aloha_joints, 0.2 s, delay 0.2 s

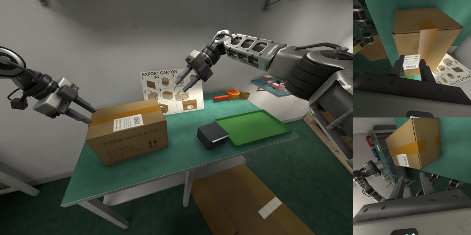R joints 98 26 -95 49 -36 86 10, 563 -94 321, -16 73 -67, 14 -65 -75, 40. L joints 120 60 -120 98 -62 63 117, 487 248 266, 20 -39 -90, 98 0 22, 40. Torso joints 425. Base. Head -8 40. Camera 124 -12 527, 76 -11 -64, -14 -99 0
[2.100, 1.051, -2.087, 1.713, -1.079, 1.100, 2.039, 0.36, 1.717, 0.458, -1.651, 0.847, -0.634, 1.494, 0.171, 0.36, 0.425, 0.000, 0.000, 0.000, -0.139, 0.699]

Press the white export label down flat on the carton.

[2.138, 1.126, -2.069, 1.688, -1.067, 1.197, 1.971, 0.36, 1.720, 0.459, -1.649, 0.829, -0.634, 1.513, 0.163, 0.36, 0.425, 0.000, 0.000, 0.000, -0.138, 0.699]
